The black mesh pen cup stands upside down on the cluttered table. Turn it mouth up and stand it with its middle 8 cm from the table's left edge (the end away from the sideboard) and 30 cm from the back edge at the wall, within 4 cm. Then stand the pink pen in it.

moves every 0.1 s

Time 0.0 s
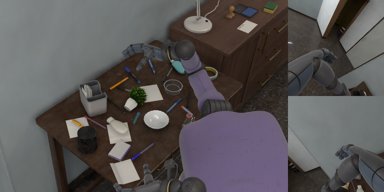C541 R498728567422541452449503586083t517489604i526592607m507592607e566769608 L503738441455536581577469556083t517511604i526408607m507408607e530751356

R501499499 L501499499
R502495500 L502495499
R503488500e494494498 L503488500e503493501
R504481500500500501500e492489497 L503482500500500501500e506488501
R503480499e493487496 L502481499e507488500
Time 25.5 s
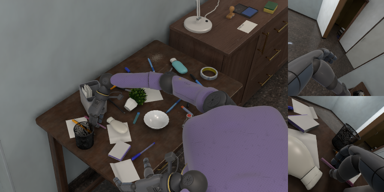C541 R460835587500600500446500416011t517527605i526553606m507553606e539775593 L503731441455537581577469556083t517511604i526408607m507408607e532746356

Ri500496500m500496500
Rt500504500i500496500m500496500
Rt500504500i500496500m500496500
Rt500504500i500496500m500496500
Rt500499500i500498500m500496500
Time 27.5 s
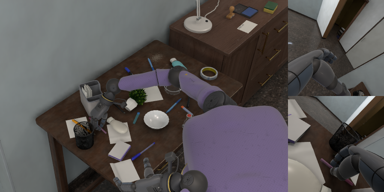C541 R463835580500600501424501435002t517531605i526549607m507549607e548772600 L503731441455537581577469556083t517511604i526408607m507408607e532746356

R509499483500517500500e511488508
R510499482500518500500
R511498481499517501500
R511499479499516501500
R511499479499515500500
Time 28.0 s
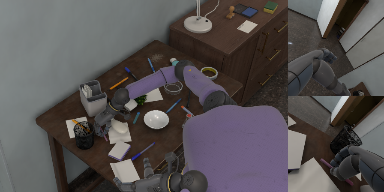C541 R468835570500600501408500461002t517531605i526548607m507548607e554766604 L503731441455537581577469556083t517511604i526408607m507408607e533746356

R510499477499514500500
R509499477500513500500
R507499475500512500500
R504499474500510500500
R502499474500508500500
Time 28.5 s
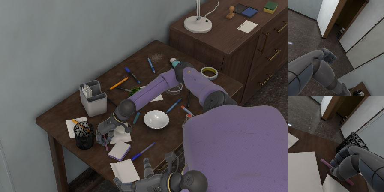C541 R471835557500600501402500481002t517531605i526548607m507548607e554768603 L503731441455537581577469556083t517511604i526408607m507408607e533746356

R499499474500506500500
R497499473499505500500
R495499474499504500500
R493499476500505500500
R492499478500509500500
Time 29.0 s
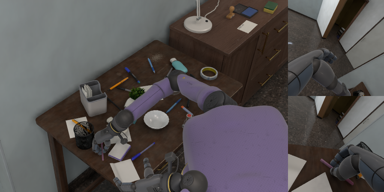C541 R468835545500600500401500489002t517531605i526548607m507548607e547775598 L503731441455537581577469556083t517511604i526408607m507408607e533746356

R492499479500513500500e481514483
R493499481500517500500
R493499483500520500500
R494500486500522500500
R494500487500523500500
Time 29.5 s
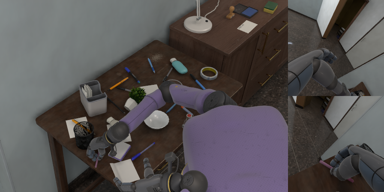C541 R464835536500600500402500522002t516531605i526549607m507549607e538783588 L503731441455537581577469556083t517511604i526408607m507408607e533746356

R494500488500523501500
R495500489500522500500
R496500491500521500500
R496500492500519500500
R498500495500511500500e491503486
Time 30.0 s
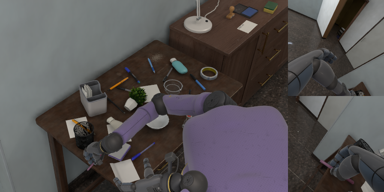C541 R460835530500600500420500560002t516531605i526548607m507548607e530790575 L503731441455537581577469556083t517511604i526408607m507408607e533746356

hold
R501500501500500500500
hold
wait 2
Rt500499500i500501500m500501500
Rt500496500i500504500m500504500
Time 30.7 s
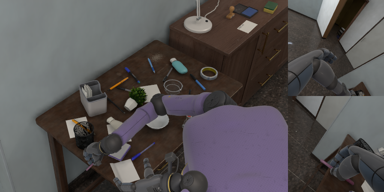C541 R460835530500600500421500561003t516531605i526549607m507549607e529790574 L503731441455537581577469556083t517511604i526408607m507408607e533746356

R501500500t500494500i500506500m500506500
Rt500491500i500508500m500509500
Rt500491500m500509500
Rt501492500m500508500
Rt501494501
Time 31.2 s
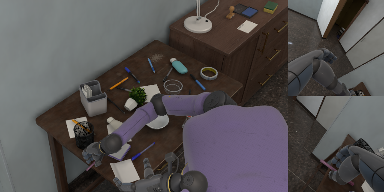C541 R460835530500600500420500560021t517521605i526558606m507558606e529790574 L503731441455537581577469556083t517511604i526408607m507408607e533746356

R501501501
Rt500503500i500498500m500501500
R502502500t500508499i500495499m500498500
Rt500509499
R501502501m500498500
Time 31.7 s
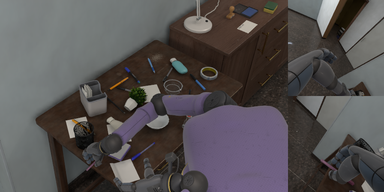C541 R461835530500600500420500560016t517524605i526556606m507556606e529790574 L503731440455537581577469556083t517511604i526408607m507408607e533746356

hold
Rt500499501i500501501m500501501
R500499502t500498501
R500498500t500497501
R497497495i500501500m500501500
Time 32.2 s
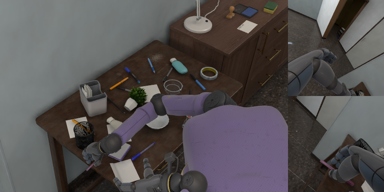C541 R460835530500600500420500560017t517524606i526556607m507556607e529790574 L503731441455537581577469556083t517511604i526408607m507408607e533746356

R494498489
R492499487t500499500
R494500489 L502499500
R497502494t500501500
R500504499
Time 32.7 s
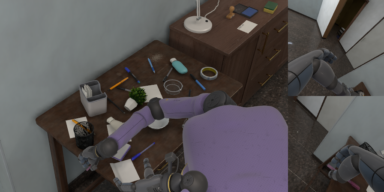C541 R457836525500600500420500560018t517523606i526557607m507557607e526791569 L503731441455537581577469556083t517511604i526408607m507408607e533746356

R501503500
hold
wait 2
Rt500507500i500495500m500495500
hold
Rt500507500i500495500m500495500
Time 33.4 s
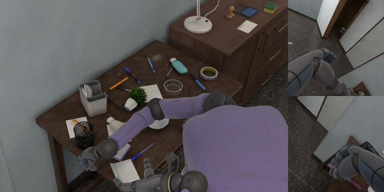C541 R457837525500600500420500560010t517528606i526553607m507553607e526791569 L503731441455537581577469556083t517511604i526408607m507408607e533746356

Rt500506499i500495500m500495500
Rt500506500i500495500m500495500
Rt500502500i500499500m500499500
Rt501506498i500498498m500499499
Rt501508497i500497498
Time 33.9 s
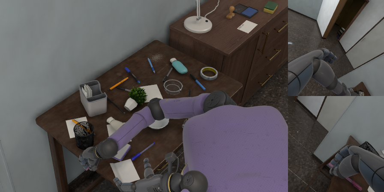C541 R457837525500600500420500560004t517531607i526551607m507551607e526791569 L503731441455537581577469556083t517511604i526408607m507408607e533746356

Ri500496498m500498499
Rt500508498i500494498m500496499
hold
hold
hold
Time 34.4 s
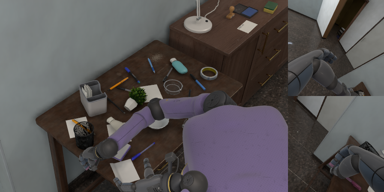C541 R457837525500600500420500560003t517532606i526550607m507550607e526791569 L503731441455537581577469556083t517511604i526408607m507408607e533746356

hold
R501494501499500501500
R501487502497500502500
R500477504495499503500
R500468505493499504500
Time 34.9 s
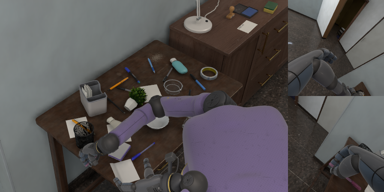C541 R457832526497600496420500560003t517532606i526550607m507550607e527790572 L503731441455537581577469556083t517511604i526408607m507408607e533746356

R499459509491499505500e504485519
R498453512489499507500e506481523
R497448516487498508500
R496447520486498509500
R495448524484497510500
